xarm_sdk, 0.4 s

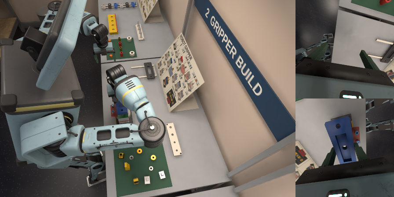R 336 -54 159, 1 1 -100, -97 24 -1, 56. L 358 304 129, 0 0 -100, 97 -25 0, 102. Base. Camera 217 -607 971, 26 51 -82, 91 -41 3
right.set_servo_cartesian([336.4, -53.6, 158.7, -179.6, 1.0, -104.2])
right.set_gripper_position(431)
left.set_servo_cartesian([358.2, 303.8, 128.7, 179.8, 0.0, 75.6])
left.set_gripper_position(786)
base.move(0.0, 0.0, 0.0)

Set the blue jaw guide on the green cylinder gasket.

right.set_servo_cartesian([336.3, -53.0, 126.8, -179.6, 1.0, -104.2])
right.set_gripper_position(354)
left.set_servo_cartesian([357.9, 304.0, 128.9, 179.8, 0.0, 75.6])
base.move(-0.2, 0.0, 0.0)
